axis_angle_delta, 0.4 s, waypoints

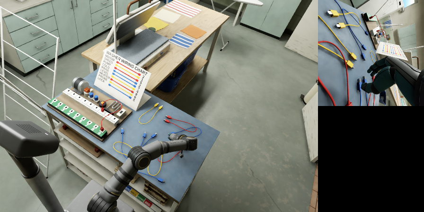R 623 -70 992, 40 5 -91, 9 99 9, 30, tips 13 18 104, 18 61 106, 4 61 105. Base. Camera -171 -292 2156, 62 28 -73, 53 -84 12

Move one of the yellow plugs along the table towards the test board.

position: -0.5 2.7 -1.3; rotation: 0.55 -0.64 -0.53 29.9; gripper: 3.1; thumb: 0.0 0.0 0.0; index: 0.0 0.0 0.0; middle: 0.0 0.0 0.0
base: 0.0 0.0 0.0
